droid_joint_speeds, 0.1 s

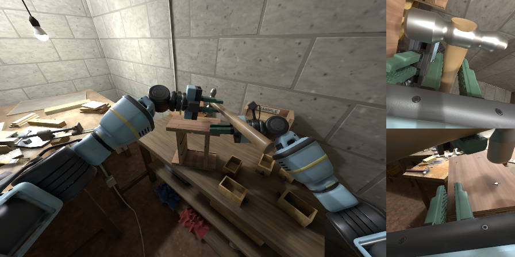R joints 72 33 -28 91 112 -59 126, 594 -112 1058, 22 97 -11, 97 -22 1, 14. L joints 105 7 -61 58 128 -51 -147, 625 -130 1136, 1 -99 -16, 5 -16 99, 23. Torso joints 410. Base. Head -4 35. Camera 199 -7 1334, 82 -6 -57, -7 -100 0

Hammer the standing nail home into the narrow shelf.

[-0.01, 0.00, 0.00, 0.01, 0.00, 0.00, 0.00, 0.88, 0.00, 0.00, 0.00, -0.01, 0.00, -0.01, -0.01, 1.00, 0.000, 0.000, 0.000, 0.00, 0.00, 0.00]
